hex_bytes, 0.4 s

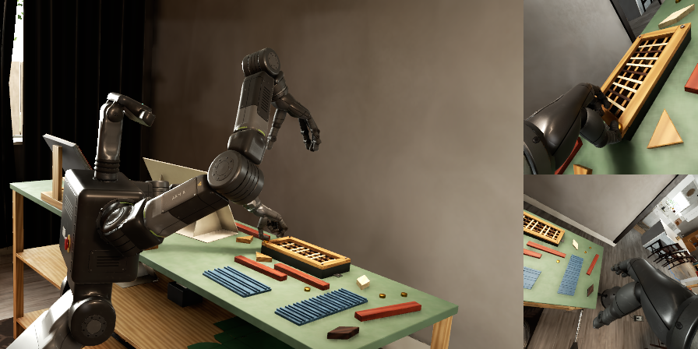R 88 211 1503, 0 100 0, 91 0 42, 96, tips 15 -12 123, 21 106 124, 4 106 125, -13 107 122, -28 104 102. L 89 653 2128, 14 99 3, -97 14 -22, 16, tips 18 -25 110, 18 -68 108, 6 -44 74, -10 -41 66, -21 -39 60. Base. Camera 1572, 1 19 98, 100 -7 0

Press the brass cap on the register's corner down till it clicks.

8027F57FC8008008000008008008008008008008008008008008008008008008007F88CA7D36D47FD7FFCB57FD7F37E98008008008008008008008008008008008008048007FF
